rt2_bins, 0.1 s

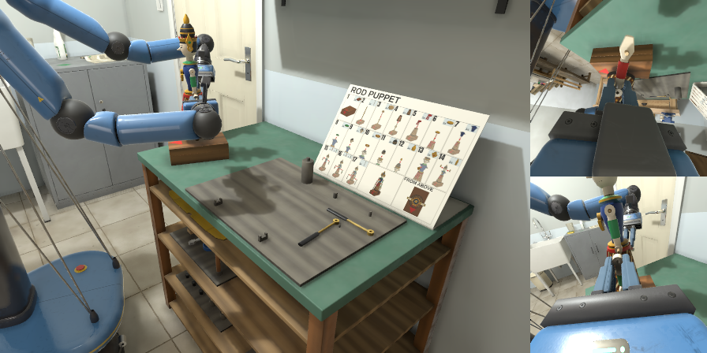R 582 -114 227, 7 100 1, 100 -7 0, 16. L 636 136 174, -27 -57 -78, 90 -43 0, 16. Base. Camera 396 -1205 520, 31 83 -45, 94 -35 0

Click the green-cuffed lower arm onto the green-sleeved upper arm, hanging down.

0 128 128 128 128 128 128 254 126 126 132 117 132 136 254 128 128 128
